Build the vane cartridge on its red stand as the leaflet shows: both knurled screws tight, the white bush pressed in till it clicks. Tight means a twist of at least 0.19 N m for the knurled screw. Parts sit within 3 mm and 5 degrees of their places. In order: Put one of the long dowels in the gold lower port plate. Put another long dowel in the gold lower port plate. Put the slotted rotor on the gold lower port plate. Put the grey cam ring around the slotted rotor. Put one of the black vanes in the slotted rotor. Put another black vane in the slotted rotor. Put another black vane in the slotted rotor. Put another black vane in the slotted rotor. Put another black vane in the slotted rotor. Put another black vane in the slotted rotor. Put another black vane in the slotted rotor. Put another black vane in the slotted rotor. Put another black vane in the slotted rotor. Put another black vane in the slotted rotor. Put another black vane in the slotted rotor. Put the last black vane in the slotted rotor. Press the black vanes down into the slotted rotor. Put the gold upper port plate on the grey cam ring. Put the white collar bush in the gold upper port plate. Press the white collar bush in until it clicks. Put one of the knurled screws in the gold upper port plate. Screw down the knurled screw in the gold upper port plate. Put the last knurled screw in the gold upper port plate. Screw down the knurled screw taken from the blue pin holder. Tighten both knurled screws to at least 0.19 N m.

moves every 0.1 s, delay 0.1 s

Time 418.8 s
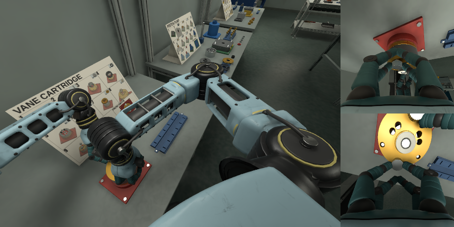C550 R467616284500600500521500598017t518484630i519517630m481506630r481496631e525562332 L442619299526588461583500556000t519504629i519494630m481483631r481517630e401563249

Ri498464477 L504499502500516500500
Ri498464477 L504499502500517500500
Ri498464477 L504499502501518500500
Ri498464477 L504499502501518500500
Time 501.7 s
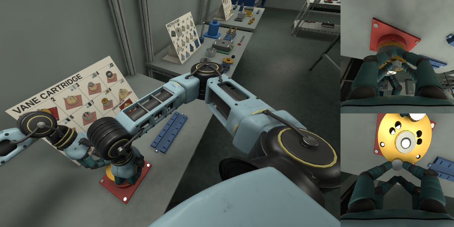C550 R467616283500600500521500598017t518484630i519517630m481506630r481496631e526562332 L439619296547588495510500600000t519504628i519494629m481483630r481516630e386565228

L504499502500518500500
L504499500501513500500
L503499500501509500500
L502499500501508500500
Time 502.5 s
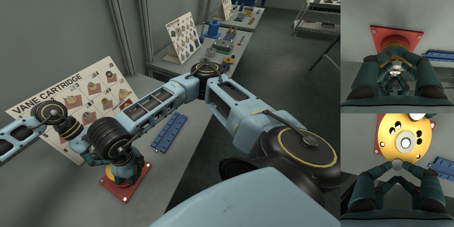C550 R467616283500600500521500598017t518484630i519517630m481506630r481496631e525562332 L440619297543588481540500591000t519504628i519494629m481482630r481516630e391565236

L502499500500508500500
L502499500500508500500
L502499500501508500500
L502499500501508500500
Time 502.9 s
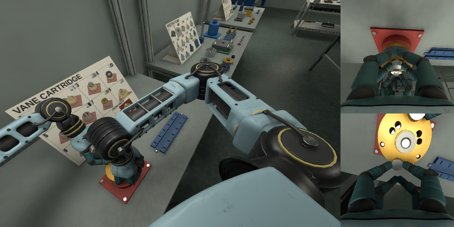C550 R467616283500600500521500598017t518484630i519517630m481506630r481496631e525562332 L440619298541588477547501588000t519504628i519494629m481482631r481516630e392565238

L502499500500512500500
L503499501500516500500
L500499499500498500500
L501499497
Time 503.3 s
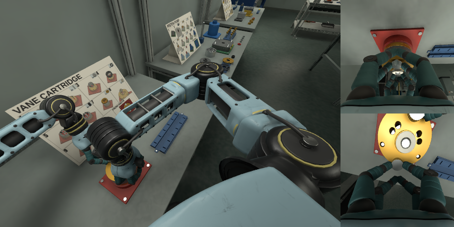C550 R467616283500600500521500598017t518484630i519517630m481506630r481496631e525562332 L440619298538588473558500582000t519504628i519494629m481483631r481516630e394565241

hold
hold
hold
hold
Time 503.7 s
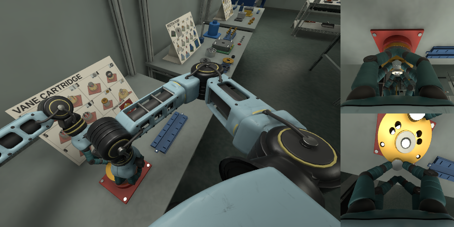C550 R467616283500600500521500598017t518484630i519517630m481506630r481496631e526562332 L440619298540588475553500585000t519504628i519494629m481482631r481516630e393565239

hold
hold
L501499499
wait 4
L501499499500500500500
hold
hold
hold
Lt500482489i500530478m500534480r500467481
Lt500493495i500518488m500524488r500478489
Lt500510501i500495499m500505498r500497498
Lt500519502i500482501m500494500r500508501
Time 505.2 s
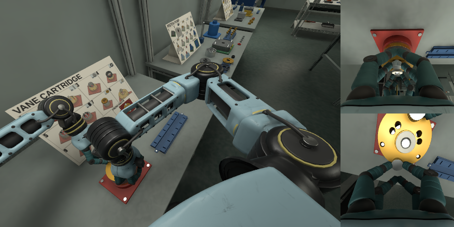C550 R467616283500600500521500598017t518484630i519517630m481506630r481496631e526562332 L440619298540588475553500585000t519504629i519494629m481482631r481516630e393565239

Lt500518502i500481502m500493500r500509501
Lt500512502m500493501r500509502
L500500499t500505501m500496501r500505501
Lm500499500r500501500
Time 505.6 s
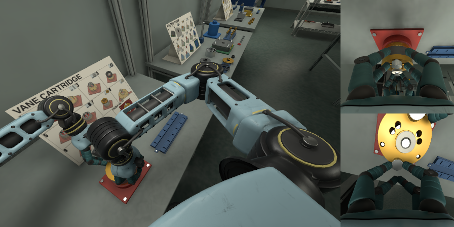C550 R467616283500600500521500598017t518484630i519517630m481506630r481496631e525562332 L440618298540588475553500585028t519523631i519479630m481476631r481524631e393565239

Li500498501
hold
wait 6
L502500495500487500500
L502500491501473500500
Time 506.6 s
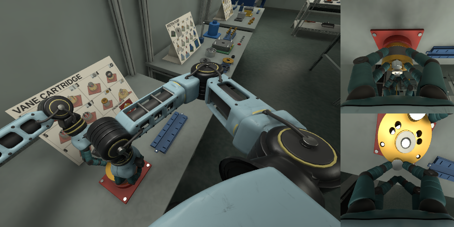C550 R467616283500600500521500598017t518484630i519517630m481506630r481496631e525562332 L440619298540588475553500585033t519524631i519475631m481475631r481525631e393565239

L502500489501463500500
L500499489500460500500
L500499490500459499500
L500499491500461499500
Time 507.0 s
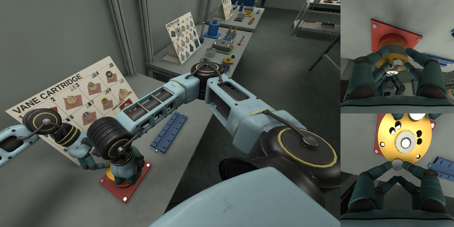C550 R467616284500600500521500598017t518484630i519517630m481506630r481496631e525562332 L440619296546589494514500599033t519524631i519475631m481475631r481525631e387566230

L501499493500473499500
hold
hold
L501500499500499500500
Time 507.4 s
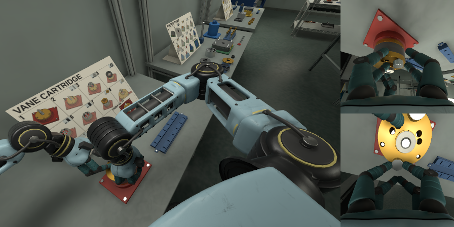C550 R467616284500600500521500598017t518484630i519517630m481506630r481496631e525562332 L440619294546588508484500599033t519524631i519475631m481475631r481525631e383565221

hold
L500500499
hold
hold
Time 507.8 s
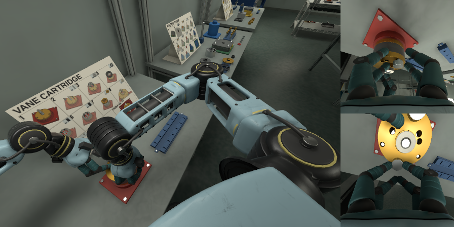C550 R467616284500600500521500598017t518484630i519517630m481506630r481496631e525562332 L440619294546588508484499599033t519524631i519475631m481475631r481525631e383565220

L499499500t500495500i500506500m500504500r500495500
L498499500
Lt500495500i500506500m500504500
Lt500495500i500506500m500504500r500495500
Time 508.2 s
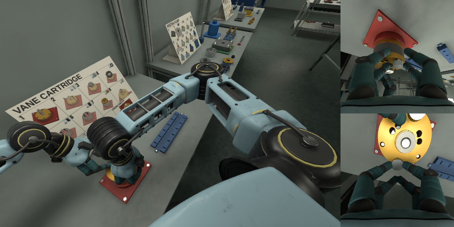C550 R467616284500600500521500598017t518484630i519517630m481506630r481496631e525562332 L440619294546588508484500599027t519521631i519479631m481478631r481522631e383565220

Lt500495500i500506500m500504500r500495500
Lt500495500i500506500m500504500r500499500
Lt500495500i500506500m500504501r500501500
Lt500495500i500506500m500499500
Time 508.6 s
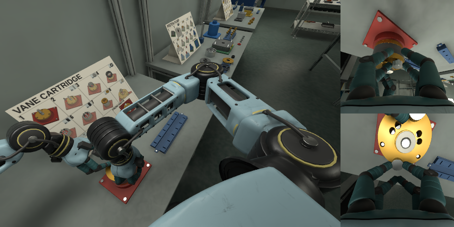C550 R467616283500600500521500598017t518484630i519517630m481506630r481496631e525562332 L440619294546588508484500599013t519515631i519486631m481481631r481520632e383565220

Lt500495500i500506500m500499500
Lt500494500i500506500
Lt500494500i500506500
Lt500498499i500502499m500502499r500498499
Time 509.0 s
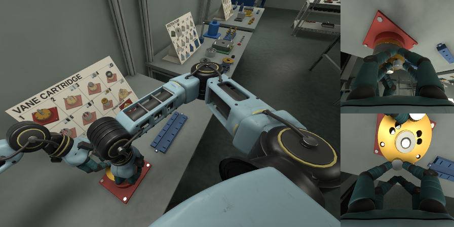C550 R467616284500600500521500598017t518484630i519517630m481506630r481496631e525562332 L439619294546588508484500599000t519508631i519492631m481481631r481521631e383565220

Lt500493497i500511495m500513496r500487496
Lt500485492i500524486m500526489r500473489
Lt500477486i500534475m500537479r500463479
Lt500476485i500535473m500538477r500461477
Lt500477485m500537477r500462477
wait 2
R500500498500506500500 L500499501500505500500
R500500497500512500500 L500499502500511500500
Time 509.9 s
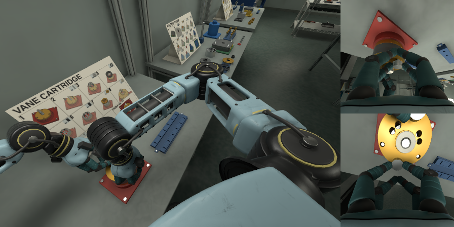C550 R467616283500600500521500598017t518484630i519517630m481506630r481496631e525562332 L440619294546588508484500599000t519505630i519495631m481484631r481518631e383565220

R500499497500516500500 L500499503500516500500
R500499496500517500500 L500499503500518500500
R500499496500518500500 L501499503500518500500
R499500496500517500500 L501499502500517500500
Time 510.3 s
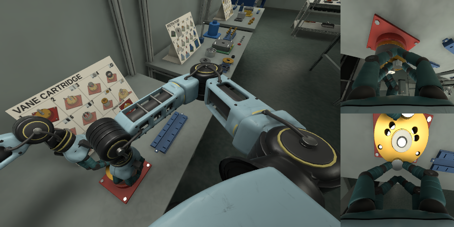C550 R467616283500600500538500593017t518484630i519517630m481506630r481496631e525562332 L439619295547588499501500600000t519505630i519495631m481483631r481517630e384566224

R500500497500513500500 L501499501500513500500
Lm500538476
hold
hold
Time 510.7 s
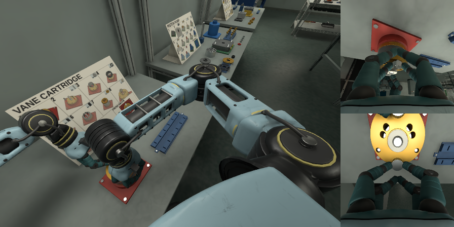C550 R467616282500600500550500587017t518484630i519517630m481506630r481496631e524563331 L439619296547588493514500599000t519505630i519495631m481483631r481517630e387566228

hold
hold
hold
R500499498501506500500 L503499500500506500500
R500499498501512500500 L503499501500512500500
